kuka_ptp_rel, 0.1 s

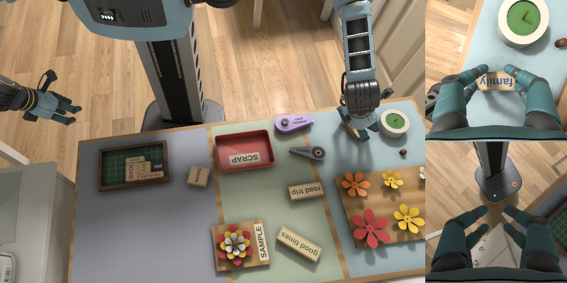R joints 91 69 -106 128 107 -79 -6, 289 -192 93, -37 21 -91, 49 87 0, 26, tips 19 -21 131, 19 21 131, -19 21 131, -19 -21 131. L joints 87 111 -111 101 -115 77 31, 222 647 31, -21 32 -92, 84 55 0, 24, tips 19 20 130, 19 -20 129, -19 -41 131, -19 42 131. Torso joints 678. Base. Camera 703 312 825, -43 -9 -90, -12 99 -5

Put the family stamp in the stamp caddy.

R: GRIP(25.8)
L: PTP_REL {A1 0.07, A2 0.53, A3 0.85, A4 0.57, A5 0.03, A6 0.89, A7 -0.32}
L: GRIP(19.4)
